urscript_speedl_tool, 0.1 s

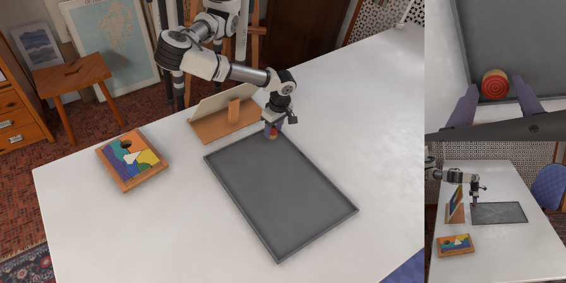R 222 818 741, 0 100 0, -79 0 -61, 51. Base. Camera 852, -1 77 64, 100 1 0

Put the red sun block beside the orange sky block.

speedl(in_tool([0.000, 0.000, 0.000, 0.00, 0.00, 0.00]), a=5)
rq_move(230)
set_base([0.000, 0.000, 0.00])
